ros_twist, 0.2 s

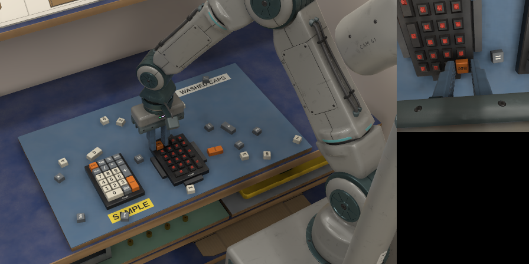R 511 182 51, 1 0 -100, 4 100 0, 21. Camera -366 642 1104, 58 -38 -72, -52 -85 3

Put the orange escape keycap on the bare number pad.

twist: {linear: {x: 0.000, y: 0.001, z: 0.002}, angular: {x: 0.00, y: 0.00, z: 0.00}}
gripper: {position: 0.031}
